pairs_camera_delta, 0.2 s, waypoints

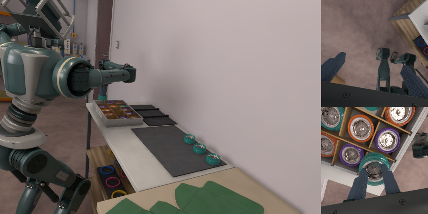R -395 -85 1404, -15 95 29, -41 21 -89, 28. L -692 -323 1347, -15 94 30, 89 26 -37, 110. Base. Camera 499, 15 -94 -30

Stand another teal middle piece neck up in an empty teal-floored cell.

R: position x=-15 y=+5 z=+10 rotation rx=+0.3 ry=-0.1 rz=+0.1 grip=+5 | L: position x=+0 y=+0 z=+0 | base forward=+0 left=+0 turn_left=+0.0
